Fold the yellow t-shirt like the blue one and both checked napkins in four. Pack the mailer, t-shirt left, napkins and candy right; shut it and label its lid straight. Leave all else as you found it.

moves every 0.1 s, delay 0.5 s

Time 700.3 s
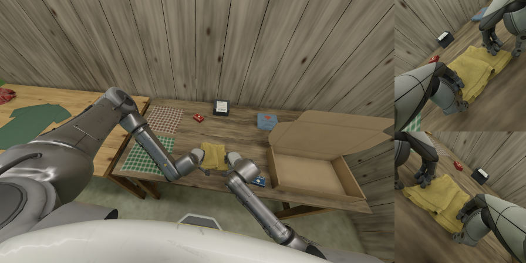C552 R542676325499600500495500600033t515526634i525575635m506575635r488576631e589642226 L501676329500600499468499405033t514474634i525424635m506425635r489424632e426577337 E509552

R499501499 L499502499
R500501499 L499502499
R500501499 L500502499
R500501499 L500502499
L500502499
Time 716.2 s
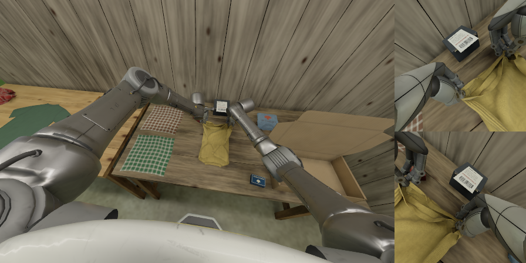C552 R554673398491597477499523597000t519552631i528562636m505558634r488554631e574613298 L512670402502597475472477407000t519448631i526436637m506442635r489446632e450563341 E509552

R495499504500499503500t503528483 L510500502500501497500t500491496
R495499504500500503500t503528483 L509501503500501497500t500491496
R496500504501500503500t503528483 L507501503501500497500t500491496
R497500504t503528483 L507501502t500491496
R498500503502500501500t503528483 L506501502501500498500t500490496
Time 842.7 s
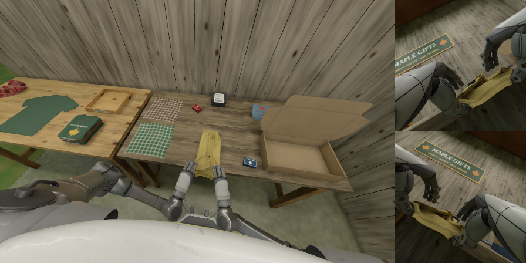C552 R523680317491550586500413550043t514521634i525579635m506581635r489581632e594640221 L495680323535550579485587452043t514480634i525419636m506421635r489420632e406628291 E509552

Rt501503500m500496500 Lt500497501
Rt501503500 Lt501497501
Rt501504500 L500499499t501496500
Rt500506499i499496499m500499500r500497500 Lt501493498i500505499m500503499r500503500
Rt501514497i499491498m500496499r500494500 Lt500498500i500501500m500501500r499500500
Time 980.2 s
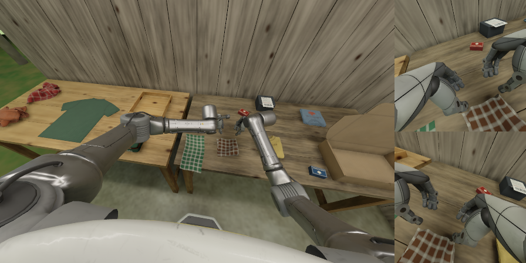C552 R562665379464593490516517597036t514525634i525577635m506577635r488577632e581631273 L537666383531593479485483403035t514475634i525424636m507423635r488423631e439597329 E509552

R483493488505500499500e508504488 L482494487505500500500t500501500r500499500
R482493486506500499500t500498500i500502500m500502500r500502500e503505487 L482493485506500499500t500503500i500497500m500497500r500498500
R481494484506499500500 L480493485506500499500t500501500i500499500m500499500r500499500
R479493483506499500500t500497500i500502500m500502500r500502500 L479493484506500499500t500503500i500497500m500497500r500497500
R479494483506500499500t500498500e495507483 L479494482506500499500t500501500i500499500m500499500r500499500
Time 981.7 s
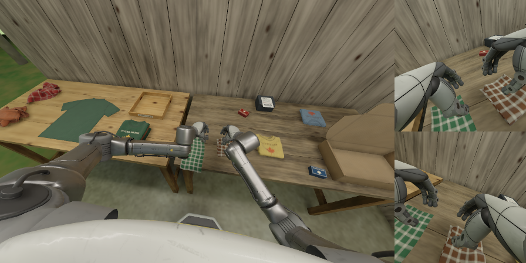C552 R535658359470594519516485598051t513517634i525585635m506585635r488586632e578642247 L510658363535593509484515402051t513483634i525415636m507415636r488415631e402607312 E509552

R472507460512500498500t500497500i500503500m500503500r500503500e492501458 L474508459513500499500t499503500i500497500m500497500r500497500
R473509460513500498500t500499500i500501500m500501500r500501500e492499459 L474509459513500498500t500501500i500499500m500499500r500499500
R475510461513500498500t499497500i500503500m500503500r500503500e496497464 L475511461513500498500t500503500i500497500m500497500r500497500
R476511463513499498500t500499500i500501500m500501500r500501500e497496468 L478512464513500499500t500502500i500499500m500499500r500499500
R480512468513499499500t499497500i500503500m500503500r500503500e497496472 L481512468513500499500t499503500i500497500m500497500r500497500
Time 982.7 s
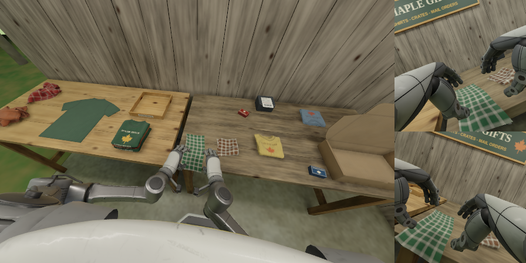C552 R508662325478578558513443581063t512511634i525591635m507591635r489592632e571645208 L483662329539578548487557419063t512489634i525409636m507409636r489409631e376616273 E509552

R499523493509500499500t500498500i500502500m500502500r500502500 L497521492509500498500r500498500
R498523493509499499500 L497522493509500499500t500502500i500498500m500498500r500498500
R499520495508499499500t500498500i500502500m500502500r500502500 L498520494508500499500
R500517496508500498500 L499516495507500499500t500502500r500499500
R500511497506500499500i500502500 L500511496506500500500m500499500r500499500
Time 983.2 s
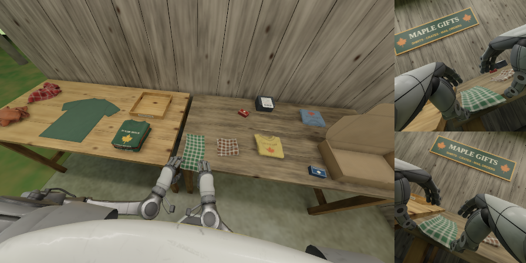C552 R501669315481564574511426567069t512508634i525594635m507594635r489594632e575644206 L477669319541564565489574434070t512492634i525406636m507406636r489405631e376619264 E509552

R500506499505500499500t500498500m500501500r500501500 L500506498505500500500i500499500m500499500r500499500
R501503502t500499500 L501502502t500501500
R501501506t500499500m500501500 L502501507
R502500510 L502500510
R502500511 L502500511
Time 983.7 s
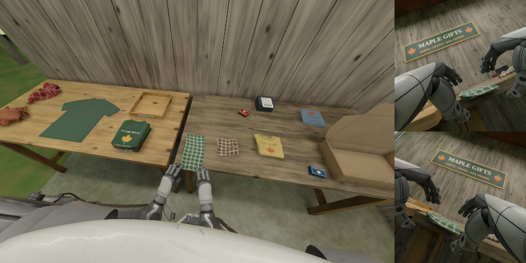C552 R500680312482551584508416553074t511506634i525596635m507596635r489597632e577645215 L475679316544551574492584447075t511494634i525403636m507404636r489403631e382625262 E509552

R502500512 L503500512
R503500513 L503499513
R503499514 L503499514
R503499514 L503499514
R503499513 L503499513
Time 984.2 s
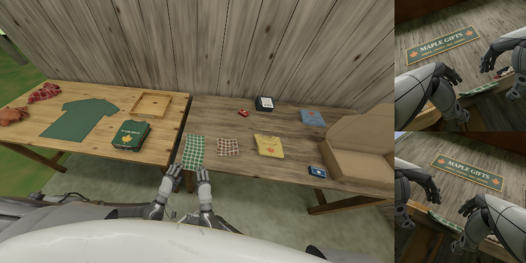C552 R500682315482547586508413549077t511504634i525597635m507597635r489598632e576646219 L475681318544548576492586450077t511496634i525403636m507403636r489402631e385627263 E509552

R502499511 L503499511
R501499506 L502499506
R501499502
L500499499
hold
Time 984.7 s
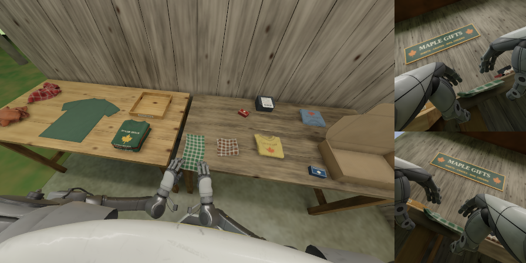C552 R501682322482548586508413549077t511504634i525597635m507598635r489598632e576646225 L477682326544548576492586450077t511496634i525403636m507403636r489402631e386627267 E509552

hold
hold
L501499499
R502499499 L502499499
hold
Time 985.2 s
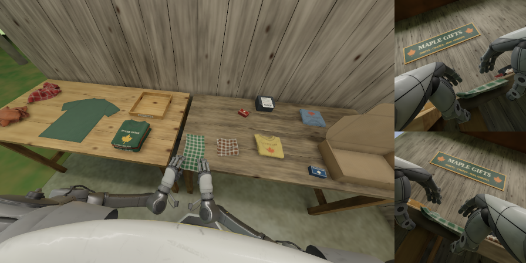C552 R502682326482548586508413550077t511504634i525597635m507598635r489598632e575646227 L477682329544548576492586450077t511496634i525403636m507403636r489402631e387627269 E509552

R501500499
hold
R500499499
Ri500499500r500498500 Lt500498500i500502500m500502500r500502500
R500499498t500505500i499496500m500498500 Lt500498500i499500500m500501500
Rt500501500i500498500r500500499 L500499498t500493500i499503500m500502500r500504500
R500499498t501503500i500497500m500496500r500497500 Lt500499500i500501500m500503500r500502500
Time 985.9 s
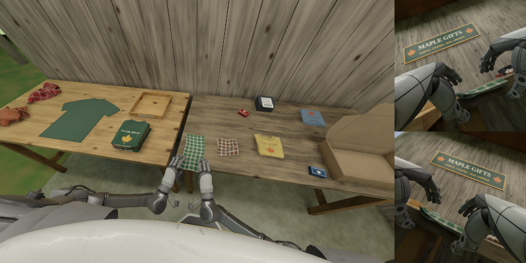C552 R502682326482548586508413550077t511504634i525597635m507598635r489598632e576646227 L478682329544548576492586450077t511496634i525403636m507403636r489402631e387627269 E509552

R500499497t501504500i500495500m500495500r500495500 Lt501497500i500503500m500505500r500505500
Rm500495500r500495500 L501500498t500497500i500503500m500505500
R501499498t501504500i500495500m500495500r500495500 Lm500505500r500505500
R501499498t501504500m500496500 L500499498t501497500i500503500
R500499498t501504500i500496500m500495500r500495500 L500499498t501496500i500503500m500505500r500505500
R500499498t501504500i500497500 L500499498i500503500
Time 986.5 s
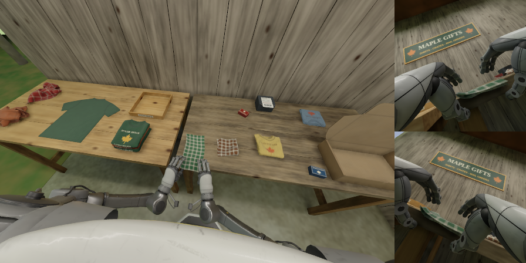C552 R502682325482548586508413550072t511507634i525594635m507595635r489596631e576646227 L477682329544548576492586450070t512491634i524405636m507405636r489406631e387627269 E509552

R500499498t501504500i500495500m500495500r500495500 Lt501496500i500504500m500505500r500505500
R500499498t501504500 L500499498t501496500i500504500r500503500
R500499498t501504500i500495500m500495500r500495500 Lt501496500i500504500m500505500r500504500
R500498497t501504500m500497500 L501499498t501496500i500505500m500503500
Rt501504500i500496500m500496500r500495500 L501499498t501496500i501505500m500504500r500505500
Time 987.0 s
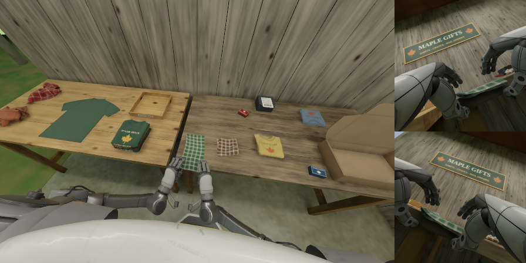C552 R502682324482548586508413550058t512513634i525587635m507587635r489588631e576646226 L477682328544548576492586450060t512487634i524409636m507412636r489412631e387627268 E509552

R501499498t501504500i500497500r500497500 L501499497t501496500i501506500
R501499498t501504500i500495500m500495500r500496500 Lt501496500i500506500m500505500r500505500
R500499498t501504500 L500499498t501496500i500506500
R500499498t501504500i500495500m500495500r500495500 L500498498t501496500i500506500m500505500r500504500
R500498498i500497500m500497500 Lt501496500
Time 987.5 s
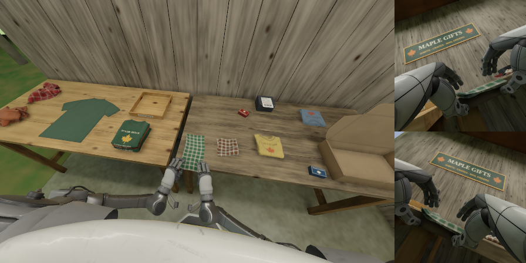C552 R501681324482548586508413550045t513519634i525580635m507580635r489581631e576646226 L477682328544548576492586450047t513481634i524415636m507420636r489418631e387627268 E509552

R500498498t501503500i500496500m500496500r500496500 L501499498t501496500i500505500m500504500r500504500
R500498498t501503500 L501498498t501496500
R500498498t501503500i500496500m500496500r500496500 L500498497t501496500i500505499m500504499r500505500
R500498498t501503500m500497500 L500498497t501496500
R500498498t501504500i500496500m500496500r500495500 L501498497t501496500i500504500m500505500r500505500
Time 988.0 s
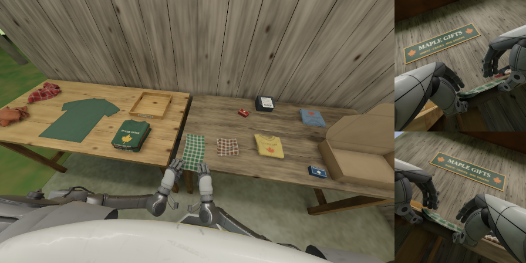C552 R501681323482548586508413550032t514526634i525574635m507574635r489575631e576646225 L477681327544548576492586450033t514475634i525425636m507426636r489425631e387627268 E509552

R500498497i500497500m500497500 L501497498t501496500
Rt501503500i500495500m500495500r500495500 L501497498t501496500i500504500m500504500r500504500
R501499498t500503500 L501498498t501496500m500503500
Rt501503500 L500499498t500498500m500501500r500503500
R500499499t501503500i500498500m500498500r500498500 Lt501492497i499505498m500503499r500506500
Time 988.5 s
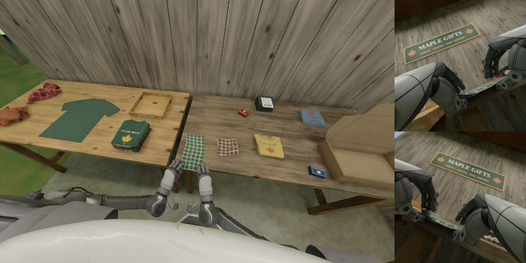C552 R501680322482548586508413550022t515530634i525568635m507568635r489569631e576646225 L477681326544548576492586450021t515469634i525432635m507431635r489431631e386627267 E509552

R500498499t501503500i500498500m500498500r500498500 Lt501485495i498509497m500505498
Rt501503501i500498500m500498500e498501496 L501498499t501484495i498509497m500505498
Rt500503501 Lt500490496i499506498
Rt500502499i500497499m500498499r500497500 Lt500490496m500502499r500501500
Rt500502500i500499500m500499500r500499500 Lt500490496i499507498m500502499r500502500
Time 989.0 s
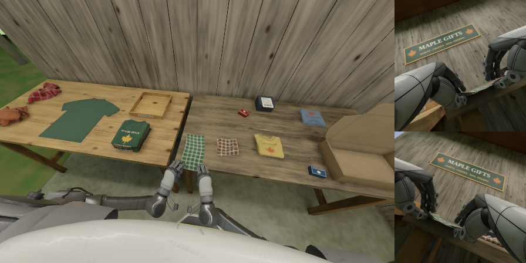C552 R501680322482548586508413550011t516535634i525563635m506563635r489563631e576646224 L477680326544548576492586450010t516463634i525437635m507437635r489437632e386627267 E509552

Rt500502500i500499500m500499500r500498500 Lt500490497
Rt501504500i500496500m500496500r500496500 Lt500490496m499503499
Rt501505500i500495500m500495500r500495500 Lt500489496i499508497
Rt501505500i500495500m500495500r500494500 Lt500489496r500501500
Rt501506500i500494499m500494500r500495500 Lt500489496
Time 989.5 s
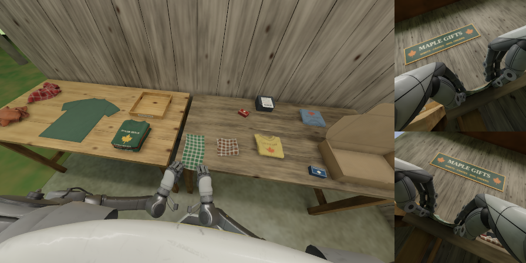C552 R501680322482548586508413550003t517540634i525559635m506560635r489560632e576646223 L477680326544548576492586450000t518455632i524441634m507441633r489442632e386626267 E509552

Ri499496499m500496499 Lt500489496
Rt502512496i498494497m500495497 Lt500489496
Rt503521493i497490496m499492496 Lt500489496
Rt503526491i497487495m499491496 Lt500489496i499509497m500503500
Rt503526490 Lt500489496
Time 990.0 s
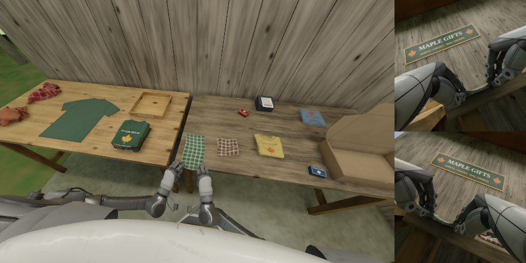C552 R501680322482548586508413550000t517541636i526556636m507557636r489554632e576646223 L477680326544548576492586450000t518455632i524441634m506442633r489444632e386626267 E509552

Rt503525490 Lt501488495r500501500
Rt503525491 Lt501487495i499509497m500503499
Rt503525491 Lt501487495
R500498499499500500500t503525491 L500498499499500500500t501487495r500501500
R500496499496500501500t503525491 L500495499497500501500t501487495i498509497m500504499
R501493500494500501500t503525491 L501492500495500501500t501487495
R501492500493500501500t503525491 L501491500493500501500t501486495i498510496
R501491501493500501500t503525491 L500491501493500501500t501486495r500501500e491492503
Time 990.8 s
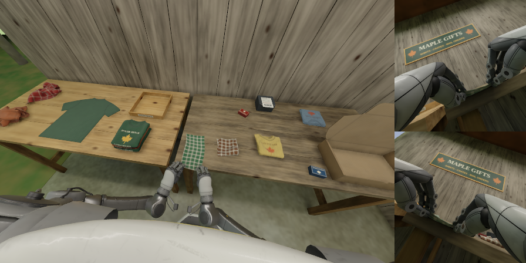C552 R501679322482548586508413549000t517542636i526552635m507555637r489551632e576646223 L477680326544548576492586450000t518455633i524442635m506443634r489445632e386626267 E509552

R501491501492501502500t503525491m499491496 L500491501493500501500t501485494e491492503
R501490502492500502500t503525491 L501490502492500501500t501485494m500504498e491492502
R501489502491500502500t503525491 L501489502491500501500t501485494e491491501
R500489503490500502500t503525491 L501489503490500502500t501485494e491491501
R501489504489501502500t503525491 L501489505489499502500t501485494e491491502
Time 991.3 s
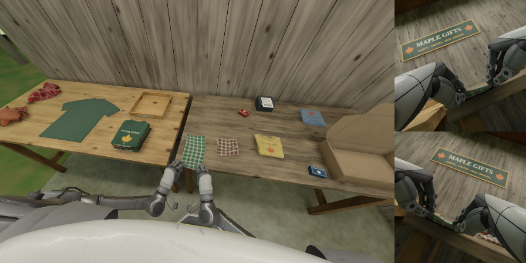C552 R501678322482554582509418556000t517543636i527553635m507555637r489551632e576645219 L477677326543554572491582444000t518456633i524442635m506444635r489446632e383624267 E509552

R502488507487501502500t503525491e475501485 L501488507487499502500t501485494
R502487509486500502500t503525491e480501495 L502487509486500502500t501485494
R503486511486500502500t503525491e489502509 L502487511486500502500t501485494
R503487514486501502500t503525491e500503524 L502487514485500503500t501485494
R503489515484501502500t503525491e503503533 L503487516485500503500t501486494
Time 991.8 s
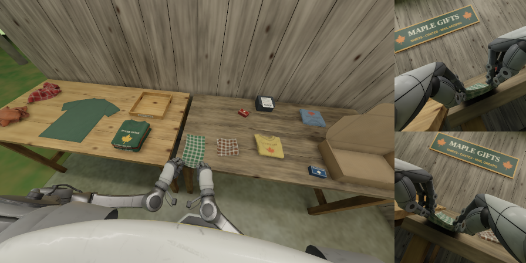C552 R501673323480567571511429570000t517543636i527553635m507555637r489551632e572645212 L477673327541567562489571431000t518455633i524442635m506444635r489447632e378620268 E509552

R502491515483500502500t503525490e504502538 L503489516484500503500t501486494
R502492516483500502500t503525490e508501544 L502491517484500503500t501486494
R502493516484500502500t503525490e512498548 L502493517485500502500t501486494
R503494517485500502500t503525491e513495550 L503495518485500502500t501486494
R503495519486500502500t503525491e513492551 L503495519486500503500t501486494
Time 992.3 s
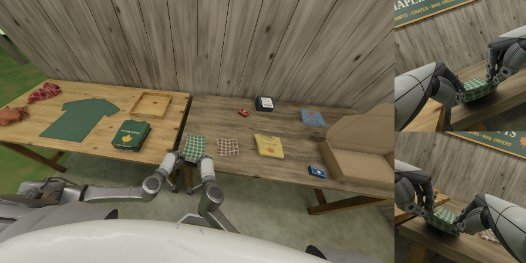C552 R502667329477582552514450585000t517543636i527554636m507555637r489551632e565646213 L478668332538582542487550414000t518455633i524442635m506444635r489447631e374614273 E509552

R504495521485500502500t503525491e513489551 L504495521486500503500t501486494
R504495522485500502500t503525491e512486551 L504495522485500503500t501486494
R504495523485500502500t503525491e511483550 L503496523485500503500t501486495
R504496523486500502500t503525491e507482546 L503497523486500503500t501486495
R505497523486500502500t503524491e505482542 L504497523486499503500t501485494
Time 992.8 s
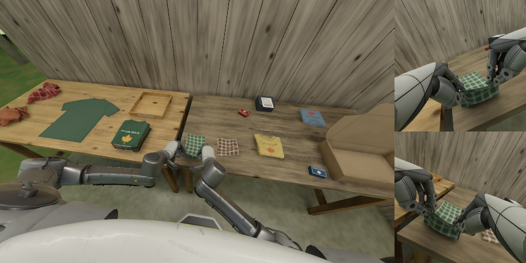C552 R502664336473593526516478596000t517543636i527554636m507555637r489551632e570646236 L479664341534592516485522404000t518455633i524443635m506444634r489447631e374604288 E509552

R504498522485500502500t503524491e505479542 L504497523485499503500t501486494
R504498522486500502500t503524491e504478539 L504497522486500502500t501486494
R504498521488500502500t503524491e499482531 L503498521488500502500t501486494
R504500520490500502500t503524491e494486525 L503501520490500502500t501486494
R503502519492500502500t503524491e496485523 L503503520492500502500t501486494
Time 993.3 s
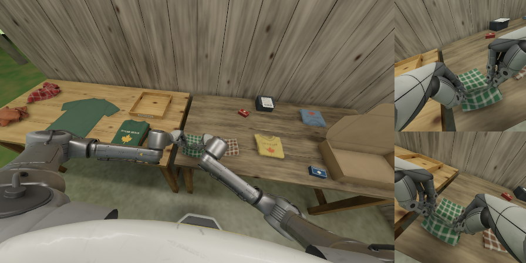C552 R504663348469595500516506599000t517544636i527554636m507555637r489551632e576638262 L480663352530595490484495401000t518455633i524443635m506444634r489447631e379591306 E509552

R503505518493500501500t503524491e501480525 L503505519492500502500t501486494
R504507518493500501500t503524491e501480525 L503507518492500502500t501486495
R504508517493501501500t503524491e495484521 L503507518493500501500t501486495
R503508516493501501500t503524491 L503508516494500501500t501486495
R502507514494500501500t503524491 L502507514494500502500t501486494
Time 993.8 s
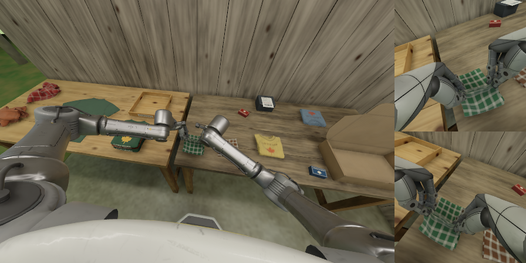C552 R505663359465591476515530594000t517544636i527554636m507555637r489551632e576628280 L482663363526591468485471406000t518455633i524443635m506444634r489447631e388579319 E509552

R502507511495500501500t503524491 L502507511495500502500t501486494
R502507509496500501500t503524491 L502506510496500501500t501486494
R502507509497500501500t503524491 L502506509497500501500t501486494
R502507508497500500500t503524491 L502506508497500501500t501486494
R502506506497500500500t503524491 L501506506497500501500t501486495
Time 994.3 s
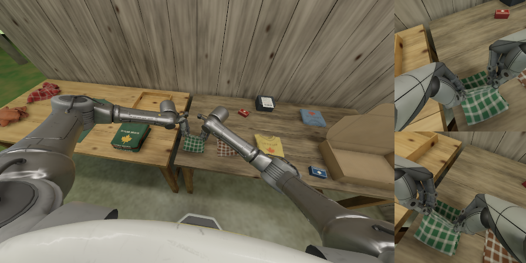C552 R506667368463585463515544588000t517544636i527554636m507555637r489551632e574620291 L483667373524586454485457411000t518455633i524442635m506444635r489447631e398576327 E509552

R501506505497500501500t503524491 L501505505497500501500t501486495
R501506504497501501500t503524491 L501505505497500501500t501486494
R502506504498500500500t503524491 L502505504497500501500t501486494
R502506503498500500500t503524491 L501504503498500501500t501486494
R501504502t503524491 L501502501499500501500t501486494
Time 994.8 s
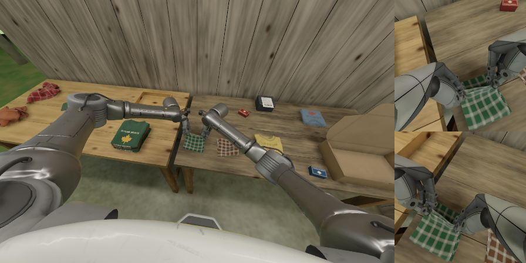C552 R507671374462581456513552584000t517544636i527554636m507555637r489551632e569615297 L484671379523582447486449415000t518455633i524442635m506444635r489447631e407577331 E509552

Rt503524491 L501500500t501486494
R501499499500500500500t503524491 L501499499500500500500t501486495
R501499498t503524491 Lt501486495
Rt503524491 Lt501486494
Rt503524491 Lt501486494
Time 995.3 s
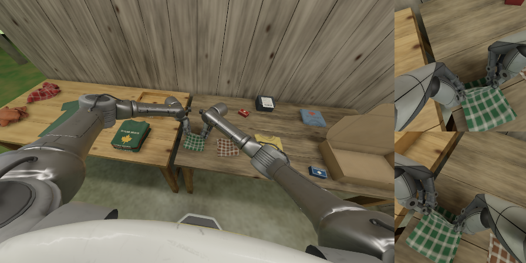C552 R507675376461578451513557581000t517544636i527554636m507555637r489551632e564612300 L484674382522579442487444419000t518455633i524442635m506444635r489447631e413579332 E509552

Rt503524491 Lt501486494
R501498500t503524491 Lt501486494
R502498501t503524491 L500499499t501486495
R502498501t502518493i496491496m499494496r500502500 L500499500t501490497i499507498m500502499r500498500
R501499500501500500500t501510496i497495498m499495497 Lt500499500i500501499m500498500r500494500
R501499500t500501498i498502500m500501498r500506500 L501498499501500500500t499506501i500496500m500494501r500492500
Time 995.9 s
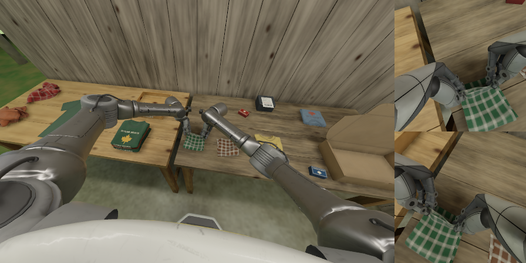C552 R507676377461578451513557581000t517544636i527554636m507555637r489551632e564611300 L484675382522578442487443419000t518455633i524442635m506444635r489447631e414580332 E509552

R501498499502500500500t501504499i499500500m500499499r500502500 L501497499502500500500t499505501i500497500m501496501
R501498499t501503499i500507501m500503499r500504500 Lt499508501i500494500m501494500r500494500
R501499499502500499500t501505498i500507500m500501499r500501500 L501498499501499499500t499503501i500498500m500498500r500497500
Rt500501498i500508498m500505500r500505500 L501498500502499499500t499505500i500495500m500495500r500495500
R501498500501500500500t501502498i500504498m500500501r500501500 Lt500501500i500498500m500498500r500498500
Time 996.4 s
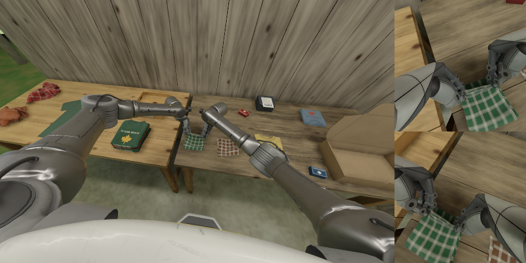C552 R507676378461578451513557581000t517542636i526554635m506555636r489553632e563611301 L484675382522578442487443419000t518455633i525441635m506442635r489443631e414580332 E509552

R501498500502500500500t500498499i500505499m500503500r500503500 L500498499502500500500t499504500i500496500m500496500r500495500
R501498500503500500500t499495501i500502501m500503500r500503500 L500498500502500500500t500501500i500499500m500499500r500498500
R501498501505500500500t499492501i500503501m500507500r500507500 L501498501504500500500t499504500i500496500m500496500r500496500
R501498502506500499500t499495501i500500501m500504500r500504500 L501498502507500499500t500501500i500499500m500499500r500499500
R501498503507500499500t499494500i500503500m500505500r500505500 L501498503508500499500t499504500i500497500m500497500r500497500
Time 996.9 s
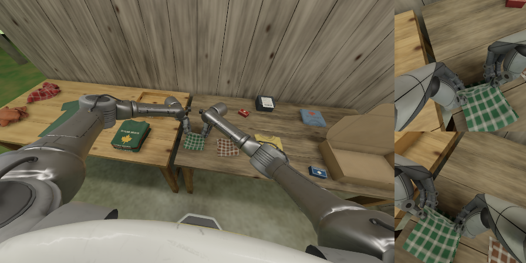C552 R508676378462580454514555583000t517544634i525561635m506559635r489559631e564612300 L484674383523580444487446417013t516464634i525435635m507435635r489435631e412580332 E509552

R502498505508500499500t500498500i500501500m500501500r500501500 L501498505507500499500t500502500i500499500m500499500r500499500
R502499506508500499500t499496500i500504500m500504500r500504500 L502498507507500498500t500503500i500497500m500497500r500497500e501501500
R502498507507500499500t500499500i500501500m500501500r500501500 L502499508507500498500t500501500i500499500m500499500r500499500
R503498508507500499500t499496500i500504500m500504500r500504500 L502498508508500499500t500502500i500498500m500498500r500498500
R503498508508500499500t500499500i500501500m500501500r500501500 L502498507508500499500
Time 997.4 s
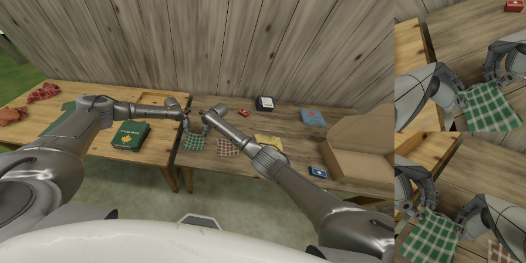C552 R508675380463584460514548587011t516537634i525565636m506564635r489565631e565613299 L484674385523584451486453413020t516467634i525431635m507431635r489431631e410580331 E509552

R502498507508500499500t499496500i500504500m500504500r500504500 L501498507507500499500t500502500i500498500m500498500r500498500
R502498506507500499500t500499500i500501500m500501500r500501500 L502498506507500499500
R503496505506500499500t499496500i500504500m500504500r500504500 L502496505507500499500t500502500i500498500m500498500r500498500
R503494504505500498500t500499500i500501500m500501500r500501500 L502493504506500500500
R504490504505500498500t499496500i500504500m500504500r500504500 L502490504505500501500t500502500i500498500m500498500r500498500
